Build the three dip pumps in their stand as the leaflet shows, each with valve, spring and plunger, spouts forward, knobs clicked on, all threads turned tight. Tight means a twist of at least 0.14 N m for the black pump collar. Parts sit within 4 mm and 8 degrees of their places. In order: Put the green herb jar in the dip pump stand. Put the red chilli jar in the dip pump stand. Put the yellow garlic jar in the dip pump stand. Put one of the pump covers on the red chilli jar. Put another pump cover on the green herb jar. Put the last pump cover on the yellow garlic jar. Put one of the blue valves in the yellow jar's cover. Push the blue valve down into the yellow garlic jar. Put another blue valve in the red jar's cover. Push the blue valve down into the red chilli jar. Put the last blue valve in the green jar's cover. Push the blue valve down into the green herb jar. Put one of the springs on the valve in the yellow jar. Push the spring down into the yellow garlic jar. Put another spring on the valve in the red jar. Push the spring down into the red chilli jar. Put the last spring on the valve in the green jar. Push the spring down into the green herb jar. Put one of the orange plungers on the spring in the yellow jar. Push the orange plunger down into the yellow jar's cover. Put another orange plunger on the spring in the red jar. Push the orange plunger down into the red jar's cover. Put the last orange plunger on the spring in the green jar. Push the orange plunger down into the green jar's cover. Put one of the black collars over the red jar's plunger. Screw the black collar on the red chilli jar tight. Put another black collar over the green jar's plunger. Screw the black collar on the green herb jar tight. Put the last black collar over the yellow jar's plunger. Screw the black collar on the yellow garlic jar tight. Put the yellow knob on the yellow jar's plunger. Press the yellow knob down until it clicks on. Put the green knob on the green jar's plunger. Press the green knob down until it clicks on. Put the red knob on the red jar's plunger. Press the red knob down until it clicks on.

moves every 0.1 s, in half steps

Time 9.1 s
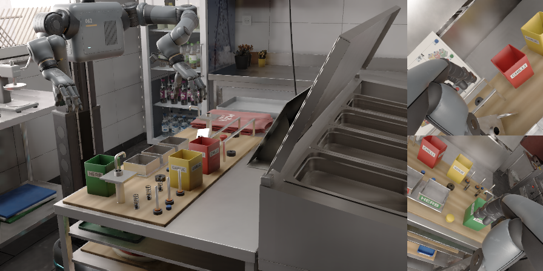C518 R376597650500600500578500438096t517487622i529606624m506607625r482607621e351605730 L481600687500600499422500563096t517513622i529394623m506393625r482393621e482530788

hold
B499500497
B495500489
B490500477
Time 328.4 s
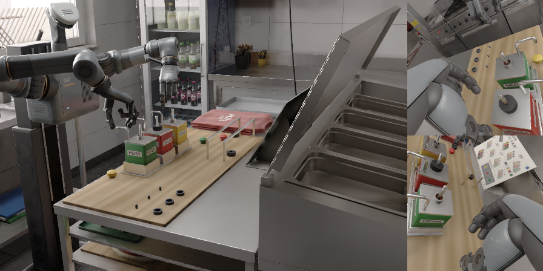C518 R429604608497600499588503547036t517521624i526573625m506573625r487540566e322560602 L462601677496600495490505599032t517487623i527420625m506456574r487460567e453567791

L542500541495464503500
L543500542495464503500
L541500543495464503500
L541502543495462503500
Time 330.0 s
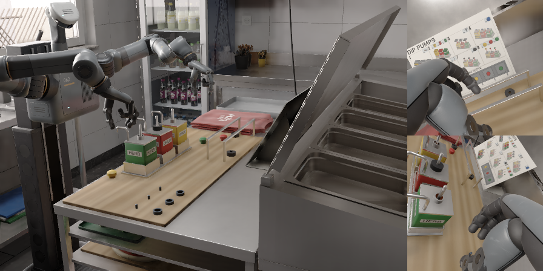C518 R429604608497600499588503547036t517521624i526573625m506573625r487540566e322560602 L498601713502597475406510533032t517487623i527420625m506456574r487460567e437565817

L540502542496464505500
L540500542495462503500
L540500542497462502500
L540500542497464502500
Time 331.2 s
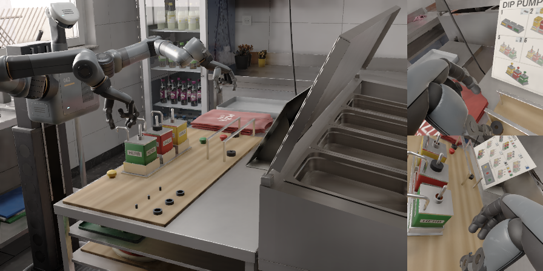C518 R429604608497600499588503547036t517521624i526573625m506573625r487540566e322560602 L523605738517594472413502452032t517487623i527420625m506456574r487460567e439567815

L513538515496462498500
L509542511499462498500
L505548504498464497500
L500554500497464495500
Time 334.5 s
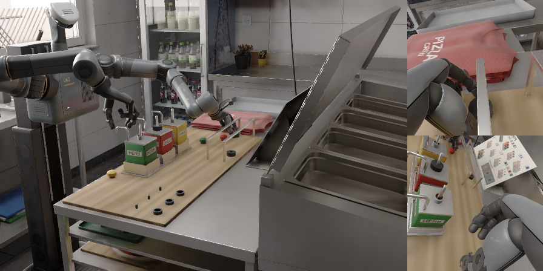C518 R429604608497600499588503547036t517521624i526573625m506573625r487540566e322560602 L531654738543590492483500401021t517480623i526427625m506456574r487460567e455592787

Lt500497500i500504500
Lt500497500i500504500
Lt500496500i500499500
Lt500498500i500502500
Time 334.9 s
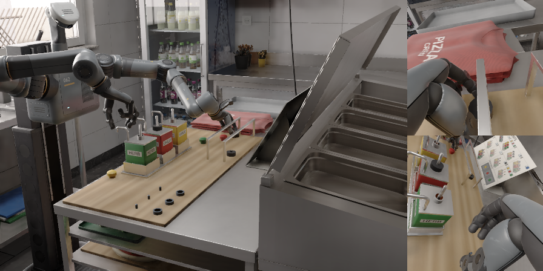C518 R429604608497600499588503547036t517521624i526573625m506573625r487540566e322560602 L531654738543590492483500401019t517478624i526428625m506456574r487460567e455592787

Lt501494499i500507499m500500498r500500498
Lt501492498i499511497m500500497r500500497
hold
Lt501490498i499511497m500500497r500500497
Lt501489498i499510498m500500497r500500497
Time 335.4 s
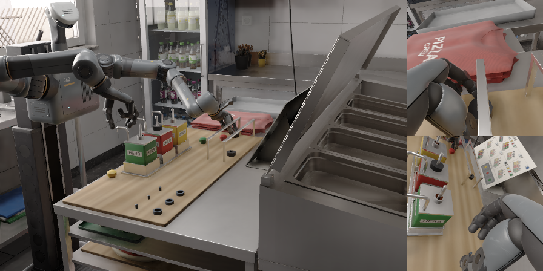C518 R429604608497600499588503547036t517521624i526573625m506573625r487540566e322560602 L531654738543590492483500401018t516478623i526431624m506456571r487460564e455592787

Lm500500497
Lm500500497r500500497
L496494500
L489484504m500500497r500500497
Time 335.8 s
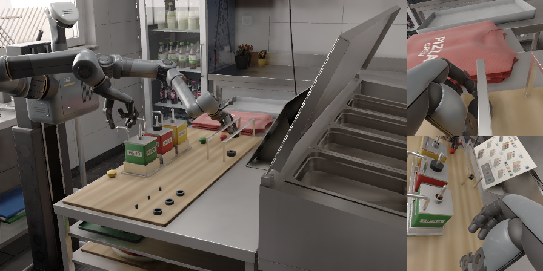C518 R429604608497600499588503547036t517521624i526573625m506573625r487540566e322560602 L530654738543590492483500401018t516477623i526431625m506456568r487460560e455592788

L476466507
L464448509t503489498m500500497r500499498e493468532
L453438495500508500500
L444442467501522502500
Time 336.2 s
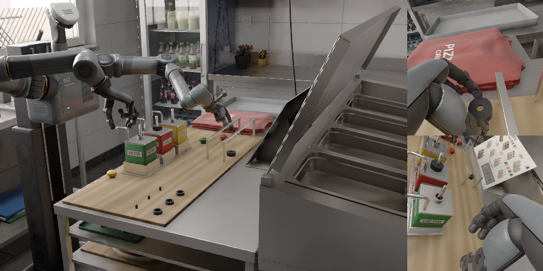C518 R429604608497600499588504547036t517521624i526573625m506573625r487540566e322560602 L523644738543590491481500402018t516477623i526431625m506456565r487459558e453586794

L442448443501532502500m500499499r500499499
L442452432499536503500
L441454430499536503500e501478502
L441454433499538503500e500476500
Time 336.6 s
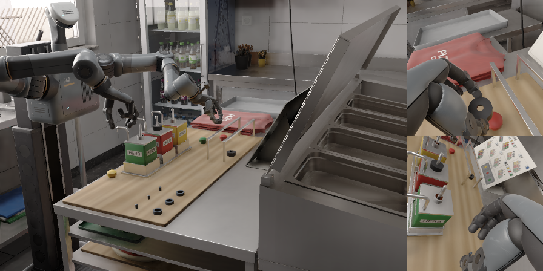C518 R429604608497600499588503547036t517521624i526573625m506573625r487540566e322560602 L510633724539590481456500410018t516477623i526431625m506455564r487458557e453582796

L442454432499538503500e501480495
L441454430499538503500e504486486
L441454430501538502500e505484488
L441454430500538500500e505480481
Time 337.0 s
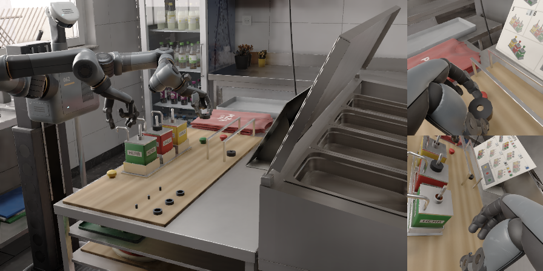C518 R429604608497600499588503547036t517521624i526573625m506573625r487540566e322560602 L497623709531591471433499426018t516477623i526431625m506455564r487458557e453578794

L441456430498536501500
L444452431499536503500
L444454431499538503500
L443456429499538503500e506480471
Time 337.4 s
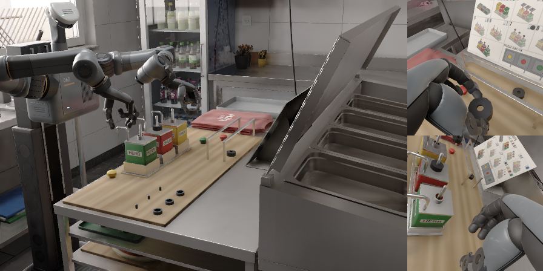C518 R429604608497600499588503547036t517521624i526573625m506573625r487540566e322560602 L484613694521591463415499448018t516477623i526431625m506455564r487458557e455575788

L440460428499538503500
L440462428498538501500
L439468426498538501500
L438476425499536503500
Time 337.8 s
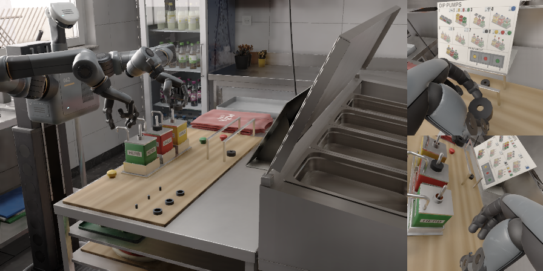C518 R429604608497600499588503547036t517521624i526573625m506573625r487540566e322560602 L470605678509591459403498474018t516477623i526431625m506455564r487458557e456572780

L437480423498536501500e505492449
L437482423498538501500e503488452
L437482423498538501500
L436482424499538503500
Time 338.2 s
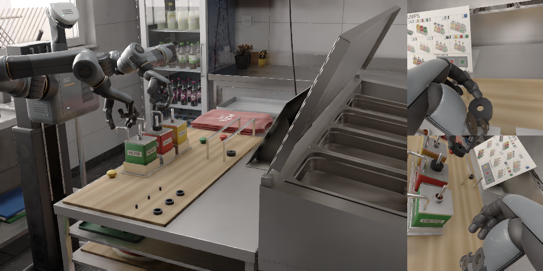C518 R429604608497600499588504547036t517521624i526573625m506573625r487540566e322560602 L456601661496591458400497502018t516477623i526431625m506455564r487458557e457570768

L437484423499536503500
L440486424498536501500e494496441
L453498442498528501500e495498459
L474520471498514501500e498506480
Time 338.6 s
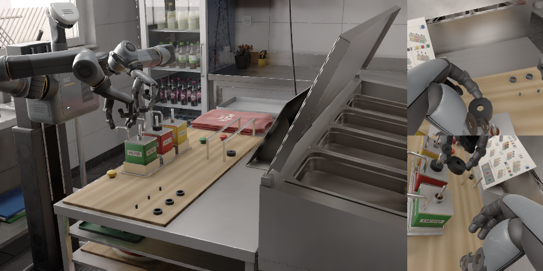C518 R429604608497600499588503547036t517521624i526573625m506573625r487540566e322560602 L443598645485591461404496527018t516477623i526431625m506455564r487458557e456570756

L491526492500506500500e501514495
L500516500e502512499
Le501504502
hold
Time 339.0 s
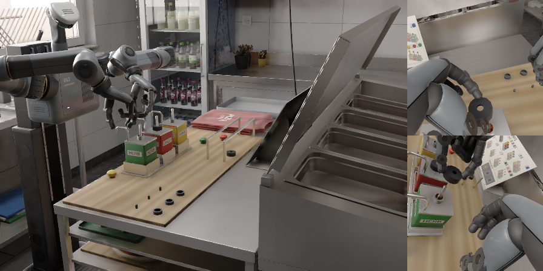C518 R429604609497600499588504547036t517521624i526573625m506573625r487540566e322560602 L442602644484591461405496529018t516477623i526431625m506455564r487458557e456572755

hold
L498502501
L498506501498500501500
L500510500
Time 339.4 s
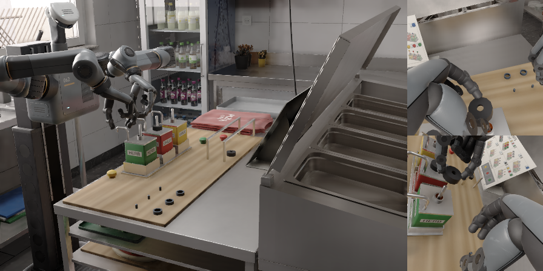C518 R429604608497600499588503547036t517521624i526573625m506573625r487540566e322560602 L441603644484590461405496529018t516477623i526431625m506455564r487458557e456572756

L499512498
L496512498500498500500
L496510498
L497510499498500501500
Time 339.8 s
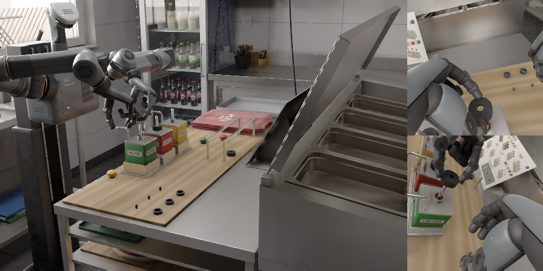C518 R429604608497600499588503547036t517521624i526573625m506573625r487540566e322560602 L441605643484590460404495529018t516477623i526431625m506455564r487458557e456573755

L497512499
L498512501
L498510501
L497510499t504489498r500499500
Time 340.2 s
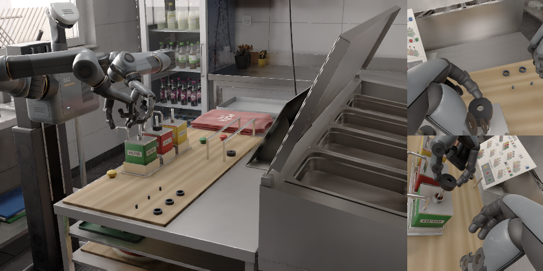C518 R429604608497600499588503547036t517521624i526573625m506573625r487540566e322560602 L441608643483590460404495529018t516477623i526431625m506455564r487458557e457575755

L497512499
L498512501
L499510503
L501510502
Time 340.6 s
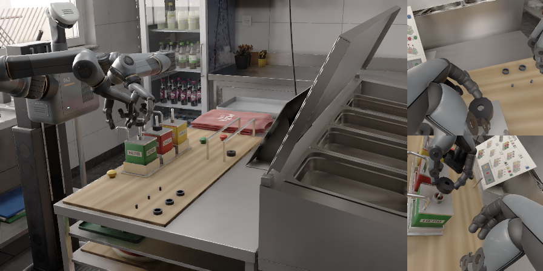C518 R429604608497600499588503547036t517521624i526573625m506573625r487540566e322560602 L440610643483590460404495529018t518478623i526431625m506455564r486457557e457576755

L503510501
L502508499t501489498
L503506498
L503504498
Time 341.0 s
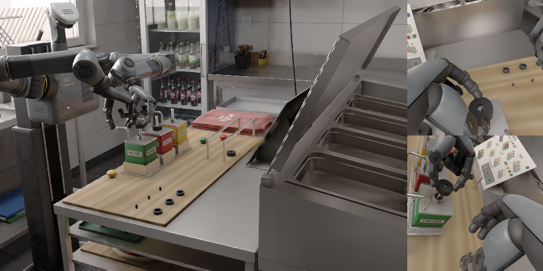C518 R429604608497600499588503547036t517521624i526573625m506573625r487540566e322560602 L441612643483590460404495529018t517477623i526431625m506455564r486457557e457577755

L502504499
L500504500
L498504501
L498504501
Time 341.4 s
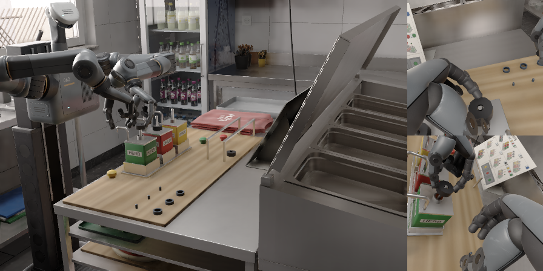C518 R429604608497600499588503547036t517521624i526573625m506573625r487540566e322560602 L441613643483590460404495529018t517477623i526431625m506455564r486457557e457578755

L498506501
L498510501
L500510500e501500502
L500510500e501498502
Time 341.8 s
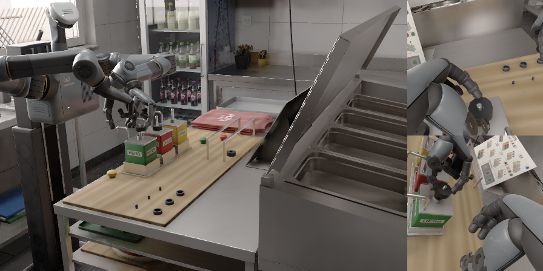C518 R429604608497600499588503547036t517521624i526573625m506573625r487540566e322560602 L441615643483590460404495529018t517477623i526431625m506455564r486457557e457579755

L501508502
L500510500
L500510500
L500510500
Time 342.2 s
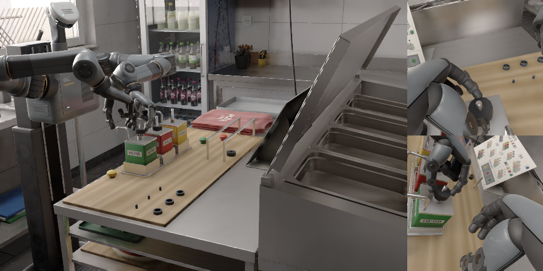C518 R429604608497600499588503547036t517521624i526573625m506573625r487540566e322560602 L441617643483590459404495529018t517477623i526431625m506455564r486457557e457579755

L498510501
L498510501
L500508500
L500508500
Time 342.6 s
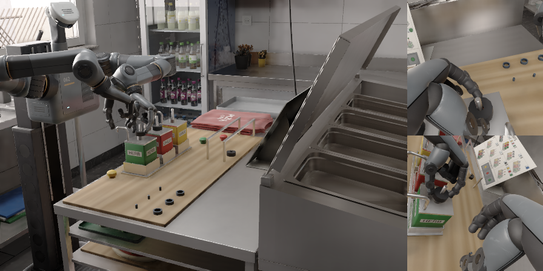C518 R429604608497600499588503547036t517521624i526573625m506573625r487540566e322560602 L441619643483590460404495529018t517477623i526431625m506455564r486457557e457580755

L500508500
L500510500
L500510500
L500498500
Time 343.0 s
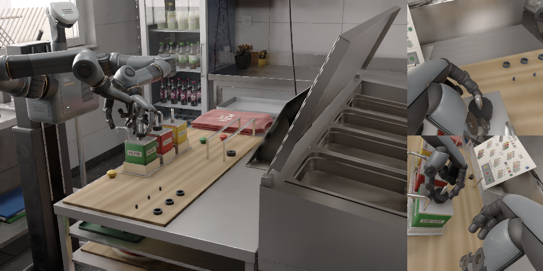C518 R429604608497600499588503547036t517521624i526573625m506573625r487540566e322560602 L441620643483590459404495529018t518477623i526430625m506455564r486457557e457581755

hold
L500500500
hold
hold
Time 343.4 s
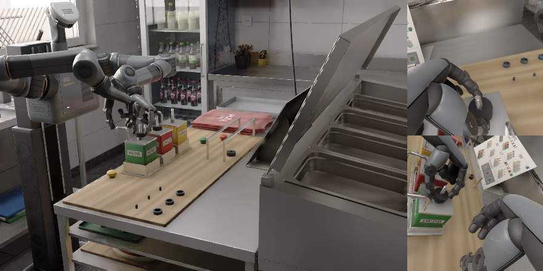C518 R429604608497600499588503547036t517521624i526573625m506573625r487540566e322560602 L441620643483590460404495529018t517477623i526431625m506455564r486457557e457581755

hold
Lt500492499i499508499
Lt500497500i500503500
Lt500501500i500499500
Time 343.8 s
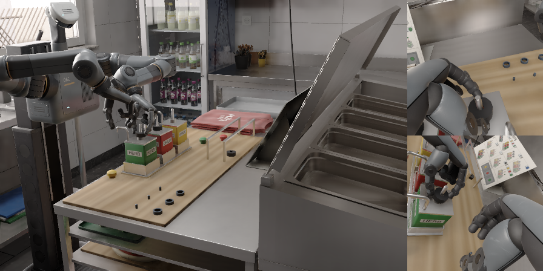C518 R429604608497600499588503547036t517521624i526573625m506573625r487540566e322560602 L441620643483590459404495529019t517478623i526430625m506455564r486457557e457581755

Lt500501500
Lt500502500i500498500
Lt500503500i500498500
Lt500505500i500495500m500500502r500501502
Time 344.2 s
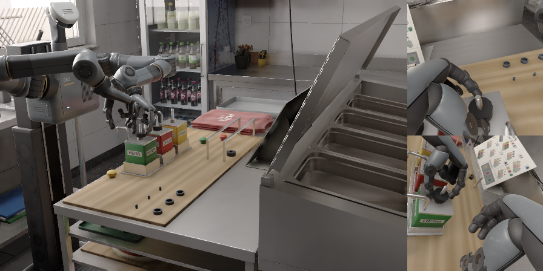C518 R429604608497600499588503547036t517521624i526573625m506573625r487540566e322560602 L441620643483590460404495529022t517480624i526428625m506455564r486457557e457581755

Lm500501505r500501505
Lm500502507r500502506
Lm500501508r500502506
Lm500500506r500501505
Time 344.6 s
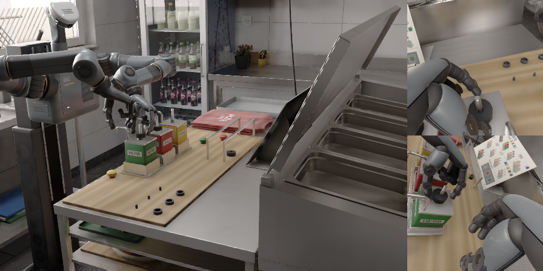C518 R429604608497600499588503547036t517521624i526573625m506573625r487540566e322560602 L441620643483590460404495529027t517484624i526424625m506457571r487459563e457581755

hold
Lm500500502r500500502
hold
Lm500500501r500500501
hold
L498500501505498497500
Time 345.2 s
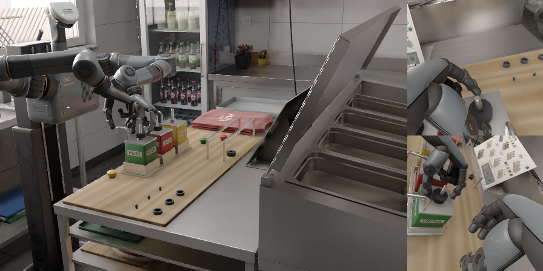C518 R429604608497600499588503547036t517521624i526573625m506573625r487540566e322560602 L441620643483590460404495529028t517484624i526424625m506456575r487460566e457581755

L497500499511498496500
L498500497519496494500
L498500497527494491500
L497500495531494489500
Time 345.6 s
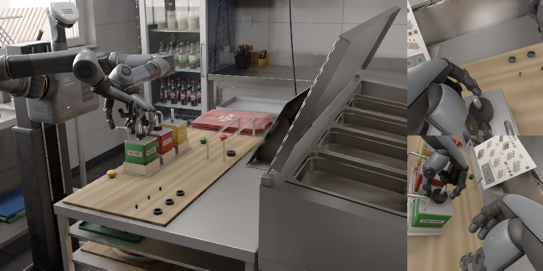C518 R429604608497600499588504547036t517521624i526573625m506573625r487540566e322560602 L441620643489595472403496525028t517484624i526423625m506456575r487460567e455577748

L497500495530494488500
L498500497528494489500
L496500498527494491500
L498502497523494492500e478480457
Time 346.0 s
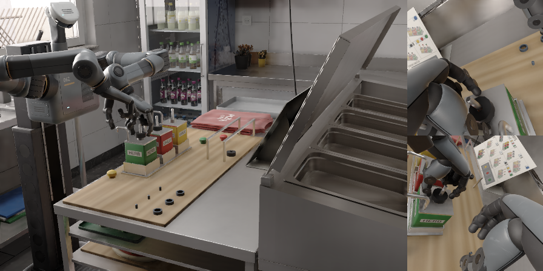C518 R429604608497600499588504547036t517521624i526573625m506573625r487540566e322560602 L440621643497600493402498520028t517484624i526423625m506456575r487460567e451572737

L499502498515496494500
L500500500
L500500500502500499500
hold
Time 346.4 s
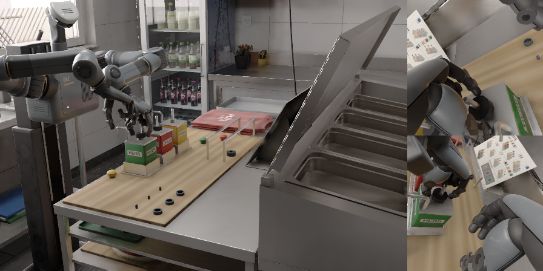C518 R429604608497600499588503547036t517521624i526573625m506573625r487540566e322559602 L440621643500600500402500519028t517484624i526423625m506456575r487460567e449571733

hold
Lt500497500i500503500
L501500502t500495500i500505500
L501500502500502500500t500495500i500505500
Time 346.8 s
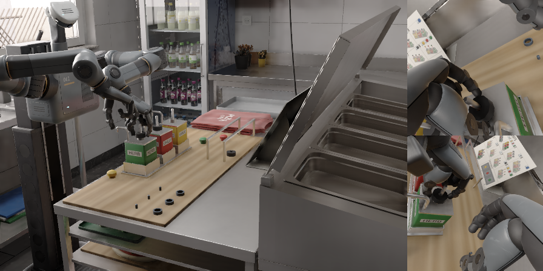C518 R429604608497600499588503547036t517521624i526573625m506573625r487540566e322559602 L440621643500600500402500519023t517481624i526427625m506456575r487460567e449571733

Lt500496500i500505500
L500500500500502500500t500496500i500505500
L500500500500504500500t500501500i500503500
L500502500500518500500t500496499i500504499m500500499
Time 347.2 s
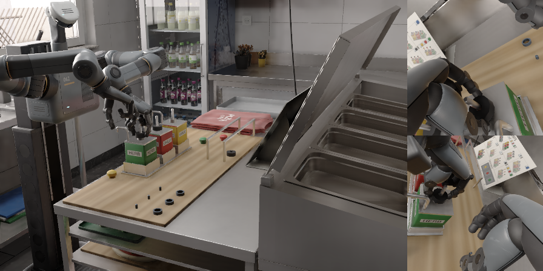C518 R429604608497600499588503547036t517521624i526573625m506573625r487540566e322559602 L440621643500600500403500522021t517480624i526429625m506456575r487460567e449571734

L502502499500536500500t500492499i499508498m500500497r500500497
L503502501501566502500t501488498i499511497
L504502500501594502500m500500497r500500497e529502575
L503502498499608503500t501488498i499512497m500500497r500500497
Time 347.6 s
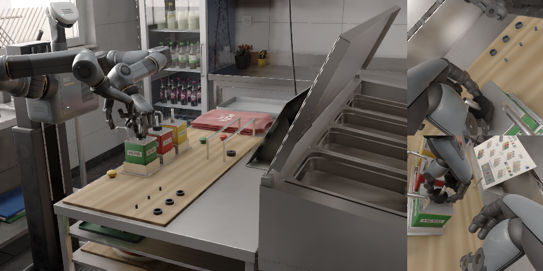C518 R429604608497600499588503547036t517521624i526573625m506573625r487540566e322560602 L441621642500600501429500570018t517478623i526431625m506456571r487460564e453571744

L502502499499610503500m500500497r500500497
L502502499499604503500m500500497r500500497e513508550
L502502499499596503500t502488498m500500497r500500497e504488528
L500502500499592503500
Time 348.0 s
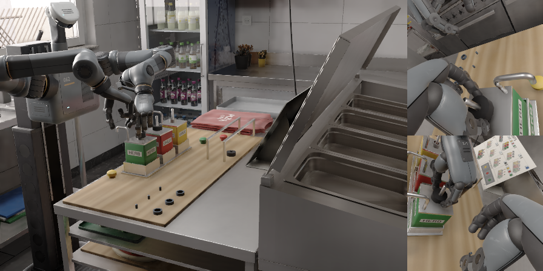C518 R429604608497600499588503547036t517521624i526573625m506573625r487540566e322560602 L441621642500600500497500600018t516478624i526431625m506456568r487460560e456571755

L499502498501590502500m500500497r500499497
L499502498501592502500
L497502499501598502500e491552448
Re500500500 L496502500499596503500m500499498r500499499
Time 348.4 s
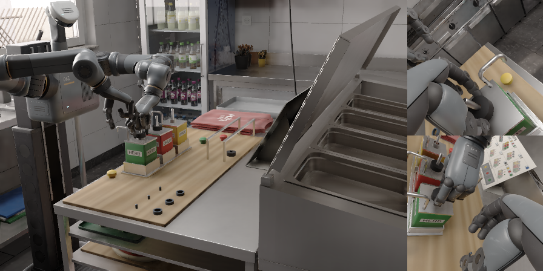C518 R429604608497600499588503547036t517521624i526573625m506573625r487540566e322559602 L441621641500600500562500579018t516478624i526430625m506456565r487459557e455578749

L496502500499562503500
L498500501500524500500
hold
hold
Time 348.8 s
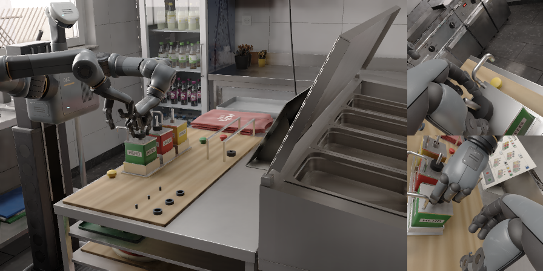C518 R429604608497600499588503547036t517521624i526573625m506573625r487540566e322560602 L441621641500600500576500566018t516478624i526430625m506455564r487458557e453582742

hold
L501502502500498500500t502493499i499507499
L501502502500494500500t500499500i500501500
L501502502500482500500t500501500i500499500e507492517
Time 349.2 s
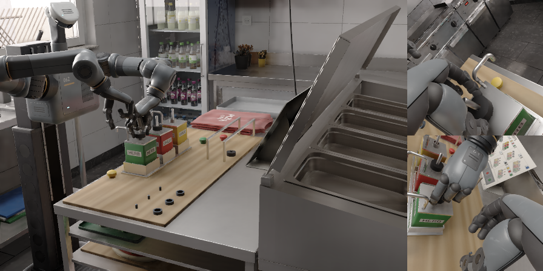C518 R429604608497600499588503547036t517521624i526573625m506573625r487540566e322560602 L440622641500600500573500568019t515478624i526429625m506455564r487458557e454582743

L502502503500466500500t500502500i500499500
L505502504501442497500t501502500i500498500
L504500502501418497500t500503500i500498500
L504498502499410498500t501505500i501496500m500501503r500501503
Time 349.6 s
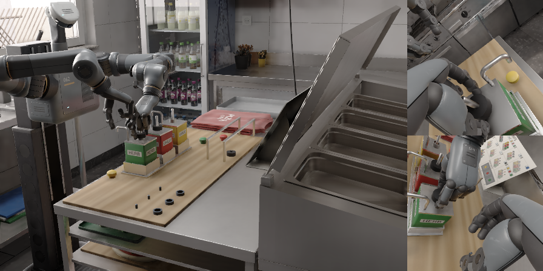C518 R429604608497600499588503547036t517521624i526573625m506573625r487540566e322560602 L441622642501600501533499594024t515481624i526426625m506455564r487458557e456577751

L502498503497410499500t501504500m500501507r500501505
L499500503498410501500i500497499m500502507r500502506
L499500503500404500500i500500499m500500506r500501506
L498498501499400498500i500501500m500500505r500501505
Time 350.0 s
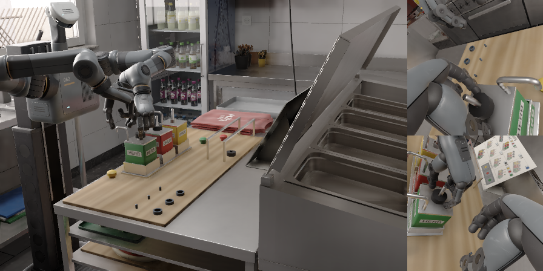C518 R429604609497600499588503547036t517521624i526573625m506573625r487540566e322560602 L441622643500600501465499594027t516484624i526423624m506457572r487460564e456572755

L498498501499394498500
L497498502499390498500r500500502
L497498502499388498500
L497498502501392497500e463496411
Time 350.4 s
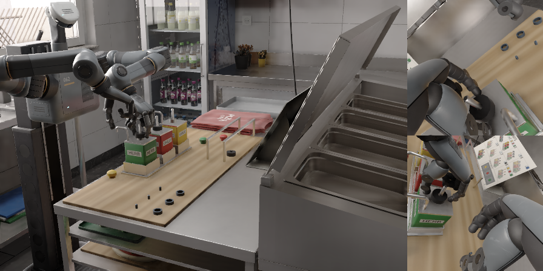C518 R429604608497600499588504547036t517521624i526573625m506573625r487540566e322560602 L441622643499600499408500539027t516484624i526424625m506457574r487460567e452571741

L497498502501430497500
L498500501502472499500
hold
hold
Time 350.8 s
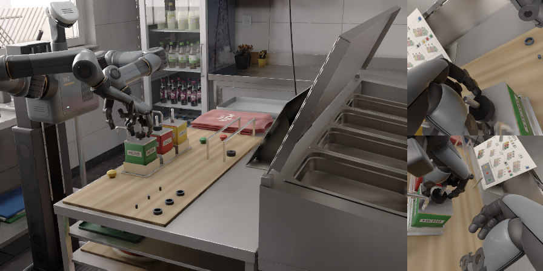C518 R429604608497600499588503547036t517521624i526573625m506573625r487540566e322559602 L440622643500600500402500518027t516484624i526424625m506457574r487460567e449571733

hold
hold
L497498499t500495500i499505500
L497498499500502500500
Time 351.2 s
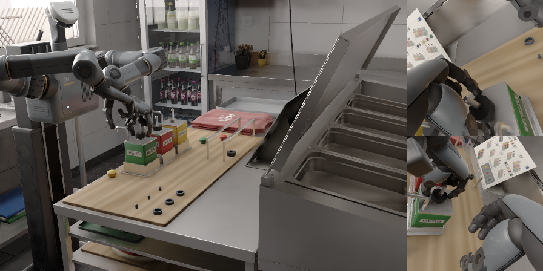C518 R429604608497600499588503547036t517521624i526573625m506573625r487540566e322559602 L440622643500600500402500518024t516482624i526426625m506457574r487460567e449571733

Lt500495500i499505500
L499500498500502500500t500496500i499506500
Lt500496500i500501500
L499500498500504500500t501498499i500503499
